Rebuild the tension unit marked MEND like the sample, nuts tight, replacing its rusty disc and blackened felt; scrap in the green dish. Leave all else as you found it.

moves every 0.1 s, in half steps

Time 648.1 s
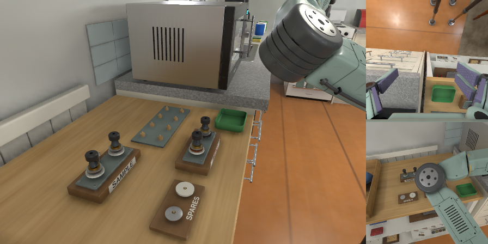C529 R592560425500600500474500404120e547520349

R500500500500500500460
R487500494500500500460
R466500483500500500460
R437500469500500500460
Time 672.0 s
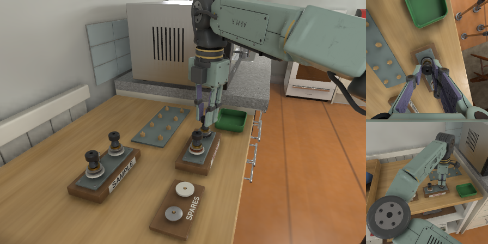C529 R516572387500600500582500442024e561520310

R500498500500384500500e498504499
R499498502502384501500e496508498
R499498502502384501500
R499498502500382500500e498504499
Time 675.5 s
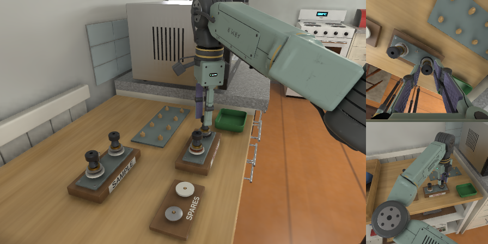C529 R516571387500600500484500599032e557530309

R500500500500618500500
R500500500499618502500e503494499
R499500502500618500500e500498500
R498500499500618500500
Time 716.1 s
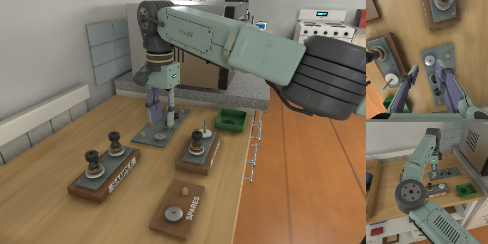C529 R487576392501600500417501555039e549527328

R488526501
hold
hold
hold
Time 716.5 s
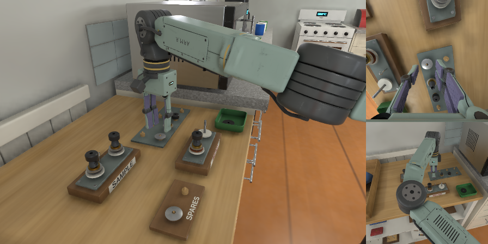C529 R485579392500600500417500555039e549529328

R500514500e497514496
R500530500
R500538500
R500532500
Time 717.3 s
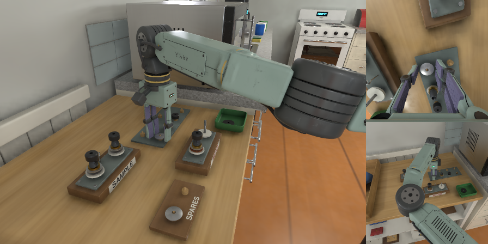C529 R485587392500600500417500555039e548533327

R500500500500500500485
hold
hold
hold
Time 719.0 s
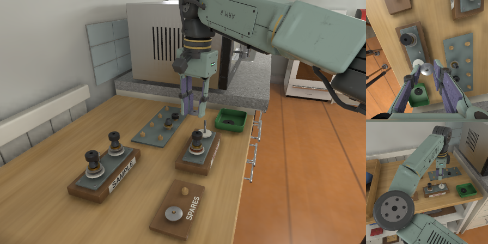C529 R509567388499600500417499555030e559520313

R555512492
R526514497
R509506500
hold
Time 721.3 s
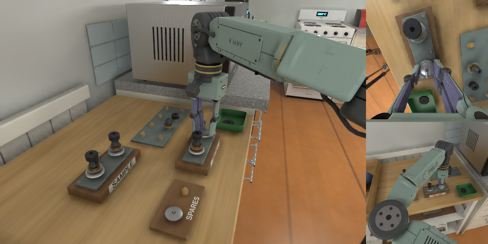C529 R516580387500600500417500555030e560526308

hold
hold
hold
hold
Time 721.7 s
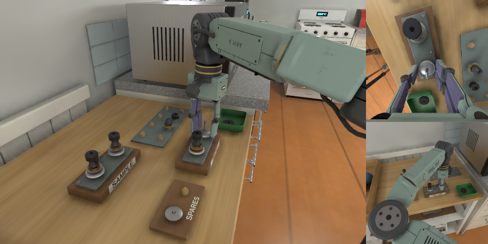C529 R516580387500600500417500555040e560526308

hold
R500488500
R500466500
R500444500
R500430500
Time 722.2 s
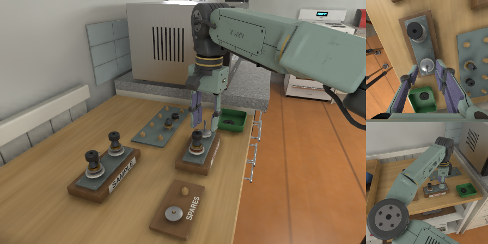C529 R516574387500600500417500555040e561523309

R489438508
R471456521
R448482541
R426504559
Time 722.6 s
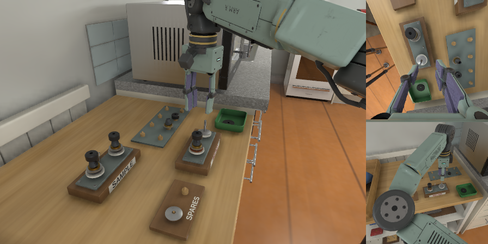C529 R512564389500600500417500555040e558519316

R414526569
R411544570
R428554555
R450556538
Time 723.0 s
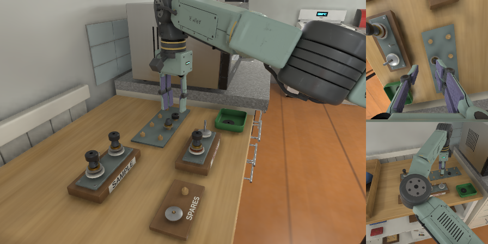C529 R494572404501600500417501555040e549524334

R473544518
R490522506
R497506501
hold
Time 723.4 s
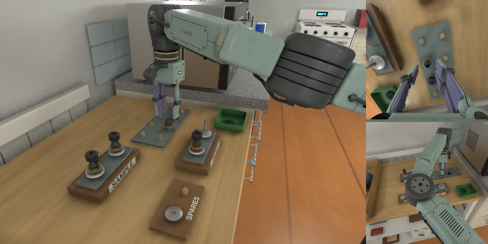C529 R491577406501600500417500555040e547527336

hold
R499520502
R499538502
R499550502
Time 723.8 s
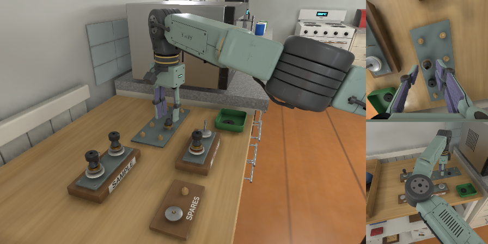C529 R491580406500600500417500555040e546529336

R499544502e495526493
R500530500e496518496
R500514500e497510496
hold
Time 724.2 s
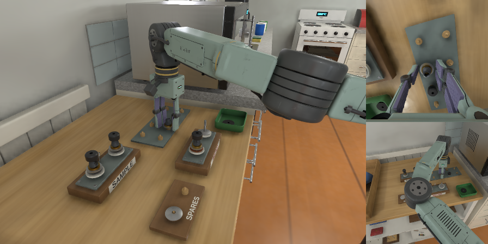C529 R490587407500600500417500555040e545532335

hold
hold
R500500500500500500484
hold
hold
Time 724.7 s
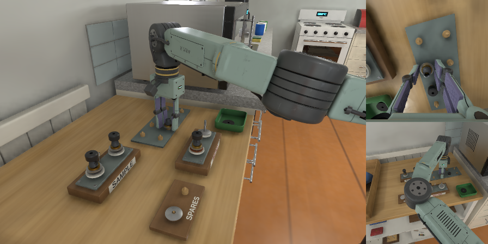C529 R491587407500600500417500555032e545532335

hold
hold
hold
hold
hold
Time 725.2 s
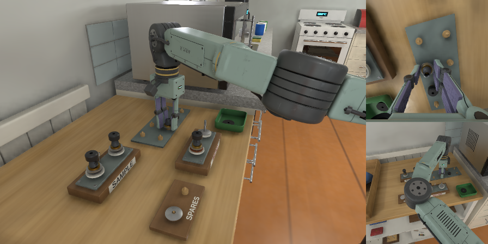C529 R491587407500600500417500555030e545532335

R500478500
R503456499
R511440492
R522438482
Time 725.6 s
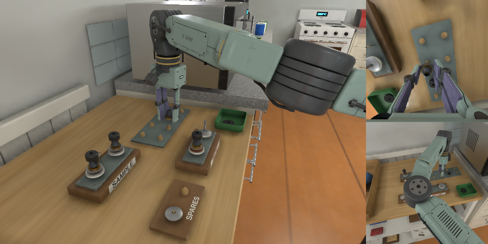C529 R492579406500600500417500555030e546529335

R541442467
R558448455
R569456447
R572466445
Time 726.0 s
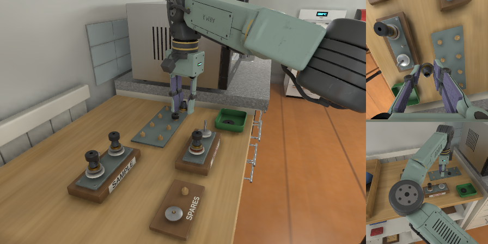C529 R504568396499600500417499555030e553522324

R570480445
R563492451
R547504463
R529512479
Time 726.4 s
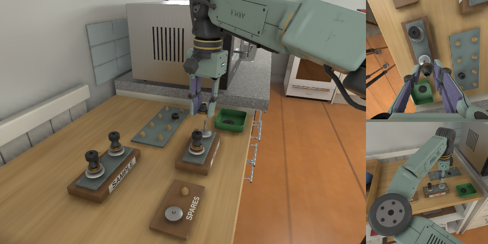C529 R515567388499600500417499555030e560519311

R513512491
hold
hold
hold
R500508500
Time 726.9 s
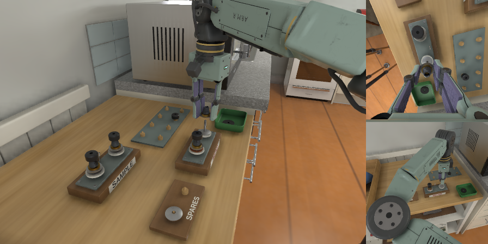C529 R516568387500600500417500555030e561520310

R500516500
R500520500
R500522500e495516497
R500528500
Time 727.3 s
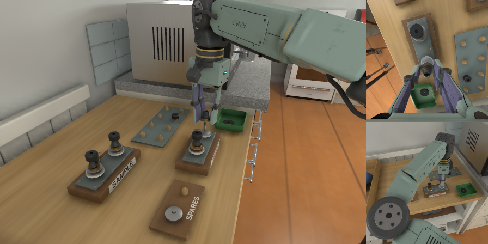C529 R516572387500600500417500555030e561522309

R500532500
R500522500
R500510500
hold
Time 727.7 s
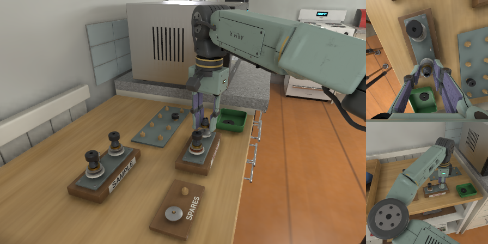C529 R516577387500600500417500555030e560524308

hold
R500508500
R500516500
R500516500
R500510500
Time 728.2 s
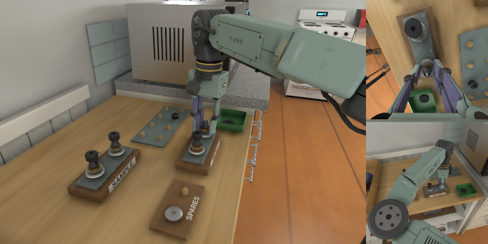C529 R516579387500600500417500555030e560525308

hold
hold
hold
R500500500500502500510
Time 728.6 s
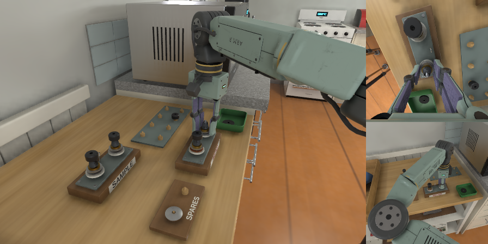C529 R516579387500600500417500555030e560525308

R500500500500502500509
hold
hold
R500488500
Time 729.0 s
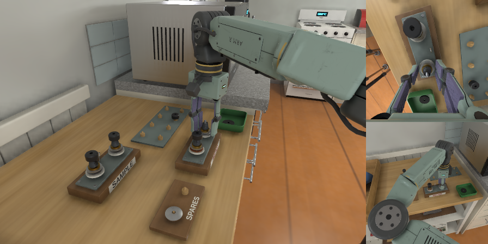C529 R516579387500600500417500556039e560525308

R500470500
R500450500
R500438500
R495442511500500500494
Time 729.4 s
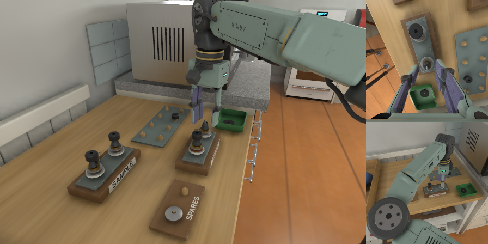C529 R516571387500600500417500556039e561521309

R484458528
R470478552
R454498573
R446512589
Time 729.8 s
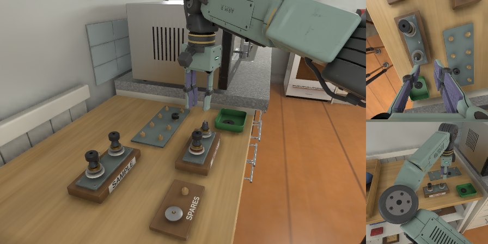C529 R511565396501600500417500556033e556519320

R444526595
R445536591
R448548586
R457554568
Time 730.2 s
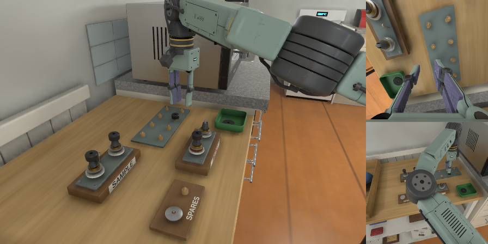C529 R500572415501600500417501556033e547523340

R471552544
R485540521
R494520508
hold
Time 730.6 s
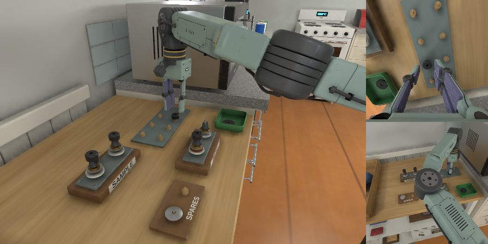C529 R496579421501600500417501556033e545527346

hold
hold
R500514500
R500528500
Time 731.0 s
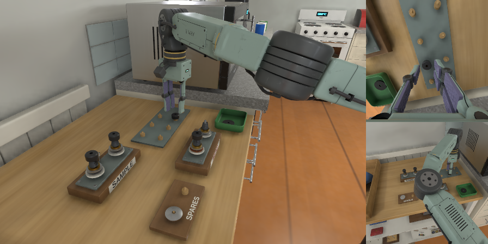C529 R496581421500600500417500556033e545528346

R500536500
R500530500
R500520500
R500510500
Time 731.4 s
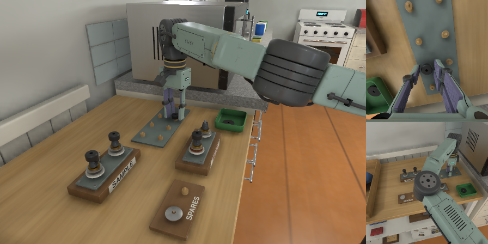C529 R496586421500600500417500556033e544530345

R500504500
hold
R500500500500500500485
hold
hold
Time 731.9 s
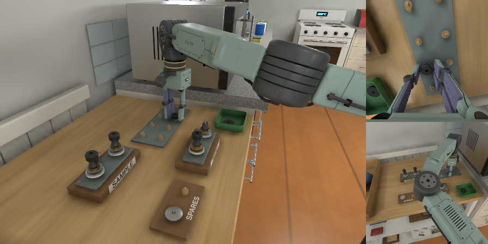C529 R496587421500600500417500556029e544530345

hold
hold
hold
hold
hold
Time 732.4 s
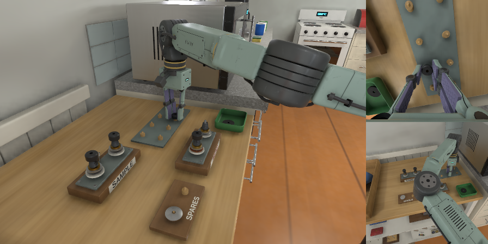C529 R496587421500600500417500556024e544530345

R499476502e501496503
R500452500499496502500
R508438488499484502500
R516440472500472500500
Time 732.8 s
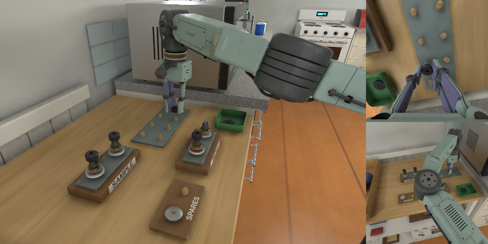C529 R496579420500600500415500552024e545527345

R527450455501466498500
R533456443501466498500
R540462433500464500500
R543466428500464500500
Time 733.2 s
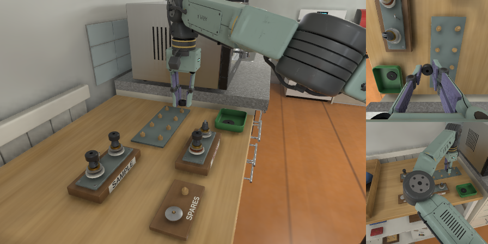C529 R503570409499600501405499530024e550520333

R544476426499464497500
R546484427499464497500
R545492428499464497500e537492431
R539498435499464497500e527516433
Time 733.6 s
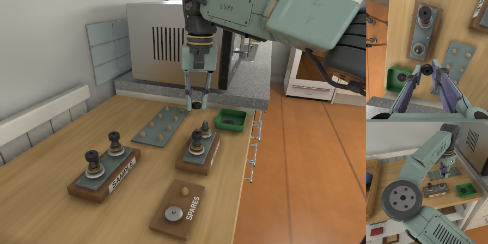C529 R512566395499600500400499505024e559515318

R529508452499466497500e519520449
R520516465498468499500e515510465
R511512483500478500500e511502483
hold
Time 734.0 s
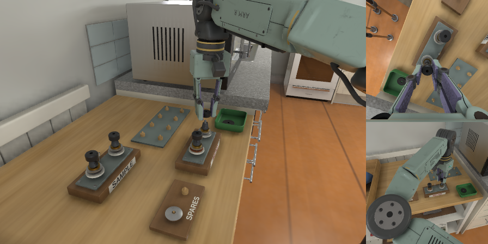C529 R516568387500600500401500483024e562518310

hold
hold
R500510500
R501518498
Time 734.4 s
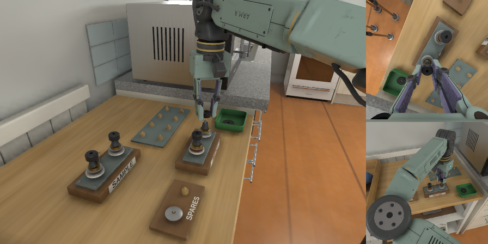C529 R516568387500600500401500483024e562518310

R499518497
R498512499
R499508502
R502506501
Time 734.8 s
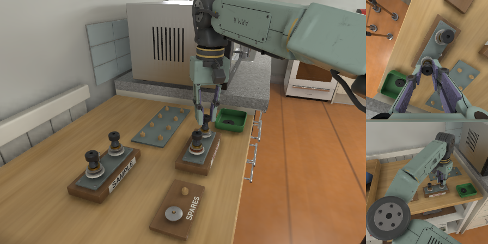C529 R516571387500600500401500483024e562519309

R500504500
hold
hold
R500502500500546500500
R500502500500592500500
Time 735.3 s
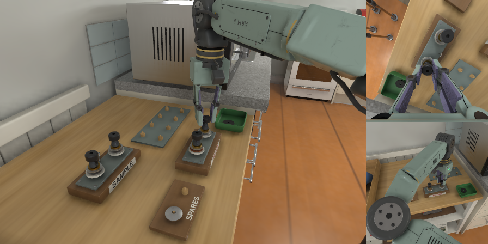C529 R516571387500600500400500493024e561520309

R500502500500614500500
R500502500500616500500
R500502500500618500500
R500502500500618500500e484540501
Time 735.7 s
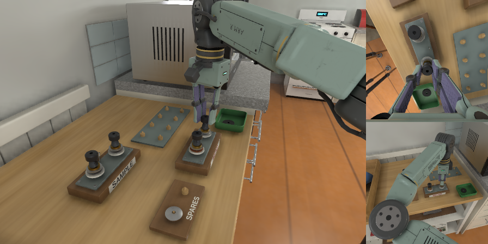C529 R516571387500600500427500568024e559527309

R500502500500618500500e491522500
R500504500500616500500e498504499
R500504500500616500500
R500504500500616500500e500500500
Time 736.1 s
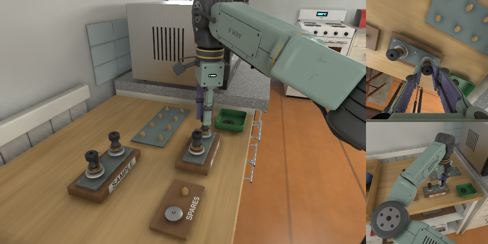C529 R516571387500600500501500600024e557530309

R500504500500616500500e499500502
R500504500500618500500e500502500
R500504500500618500500e502496501
R500504500500616500500
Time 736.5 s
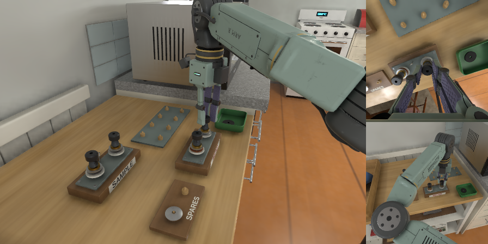C529 R516572387500600500573500568024e558530309

R502504501500618500500e499500502
R502504501500620500500e500498500
R502504501500618500500
R502504501500618500500e500498500
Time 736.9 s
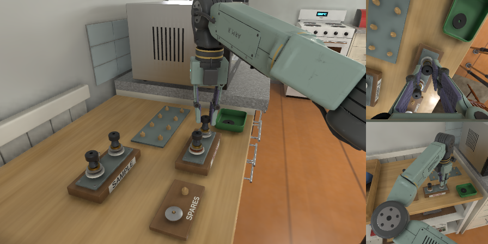C529 R516572387500600500600500492024e557530309

R502504501500618500500
R502504501500618500500e499502502
R502504501500618500500e502496501
R502504501500616500500
